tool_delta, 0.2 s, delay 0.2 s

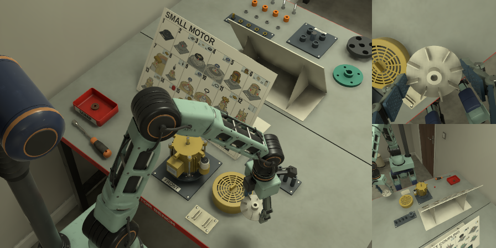R 221 1274 700, 1 100 0, 39 0 -92, 87. Base. Camera 1458, 1 78 62, 100 -1 0

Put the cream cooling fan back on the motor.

R477421435500500487490
